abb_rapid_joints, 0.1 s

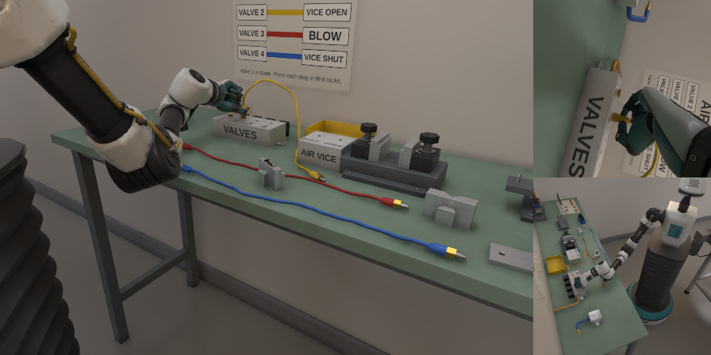R joints 25 21 74 -34 -44 -12, 593 -529 929, 14 -87 -47, 99 11 9, 1, tips 15 36 106, 18 58 109, 6 45 62, -10 43 56, -22 42 51. Torso joints 347. Base. Camera -417 -397 1181, 90 -17 -41, -18 -98 0
MoveAbsJ [25.0,20.8,74.3,-33.5,-44.3,-11.8], vmax, fine, tool0;
g_MoveTo 0.5;
Set_thumb [15.4,35.8,105.9];
Set_index [18.5,57.9,109.1];
Set_middle [6.5,44.6,62.3];
Set_ring [-10.1,43.1,55.8];
Set_little [-21.7,42.1,51.1];
Set_torso [347.0];
Set_base [0.0,0.0,0.0];

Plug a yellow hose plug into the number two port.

MoveAbsJ [24.8,20.8,75.1,-33.5,-44.7,-11.9], vmax, fine, tool0;
g_MoveTo 0.4;
Set_thumb [18.8,53.6,94.1];
Set_index [22.7,38.8,96.1];
Set_middle [6.5,45.6,62.4];
Set_ring [-10.6,42.8,55.9];
Set_little [-21.7,42.1,50.1];
